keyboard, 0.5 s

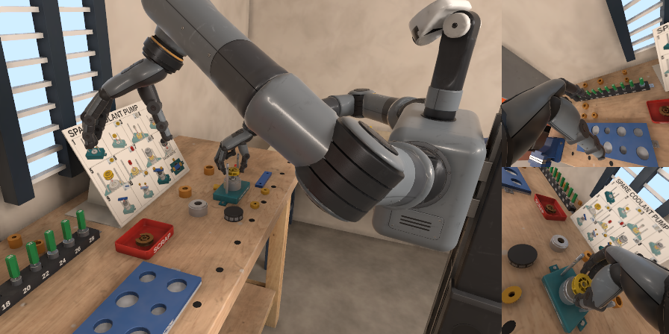R -38 495 1094, 0 100 -1, -98 0 -19, 39, tips 16 17 124, 26 72 124, 6 72 125, -14 43 56. L -196 215 600, 0 100 0, 98 0 19, 96, tips 17 13 122, 29 -106 123, 6 -107 125, -18 -107 121. Base. Camera 588, 2 41 91, 100 -5 0

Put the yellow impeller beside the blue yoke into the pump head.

R> f14 x15
